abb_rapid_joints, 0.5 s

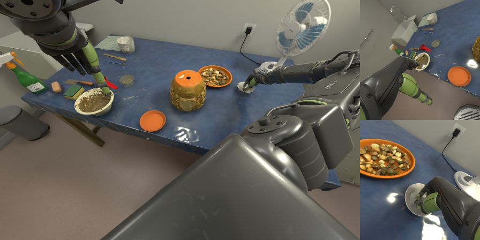R joints 37 97 -84 64 165 -18 -35, 318 -741 820, 19 17 -97, 74 -67 3, 0, tips 16 36 124, 16 57 124, 7 44 66, -10 41 58, -22 40 53. L joints 119 12 -84 102 83 -96 89, 422 -43 1148, 0 0 -100, -100 0 0, 96, tips 15 12 123, 21 -106 124, 4 -106 125, -13 -107 122, -28 -104 102. Torso joints 397. Camera 78 -47 1355, 45 -34 -82, -60 -80 0
T_ROB_R: MoveAbsJ [37.3,97.3,-83.9,64.2,164.9,-18.1,-34.9], vmax, fine, tool0;
T_ROB_R: g_MoveTo 0.0;
T_ROB_R: Set_thumb [15.6,36.0,123.5];
T_ROB_R: Set_index [16.2,56.6,124.0];
T_ROB_R: Set_middle [6.8,43.7,65.6];
T_ROB_R: Set_ring [-9.9,41.5,58.4];
T_ROB_R: Set_little [-21.7,40.4,53.2];
T_ROB_L: MoveAbsJ [118.8,12.2,-84.0,102.4,83.1,-95.8,89.4], vmax, fine, tool0;
T_ROB_L: g_MoveTo 96.0;
T_ROB_L: Set_thumb [15.0,12.0,123.1];
T_ROB_L: Set_index [21.1,-105.6,124.2];
T_ROB_L: Set_middle [4.0,-106.2,125.3];
T_ROB_L: Set_ring [-12.6,-106.9,121.5];
T_ROB_L: Set_little [-28.2,-104.4,102.2];
Set_torso [397.4];

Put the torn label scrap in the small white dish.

T_ROB_R: MoveAbsJ [60.7,98.0,-104.6,66.3,164.5,-14.7,-38.4], vmax, fine, tool0;
T_ROB_R: Set_thumb [15.6,35.8,123.5];
T_ROB_R: Set_index [15.2,56.6,124.9];
T_ROB_R: Set_middle [6.7,43.6,66.1];
T_ROB_R: Set_ring [-10.0,41.6,58.7];
T_ROB_R: Set_little [-21.3,40.4,53.2];
T_ROB_L: MoveAbsJ [118.8,12.1,-84.0,102.2,83.1,-95.8,89.4], vmax, fine, tool0;
